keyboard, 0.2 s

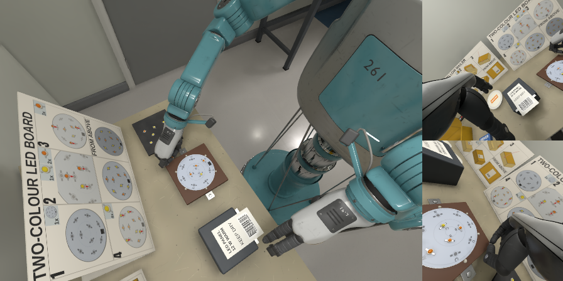R -95 645 259, 0 100 0, -58 0 -81, 0, tips 18 36 106, 19 55 108, 6 45 64. L 176 438 45, 0 100 0, 85 0 53, 96, tips 15 12 123, 21 -106 124, 4 -106 125. Base. Camera 1484, 4 89 45, 100 -4 0

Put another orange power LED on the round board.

R> d20 f3 s29
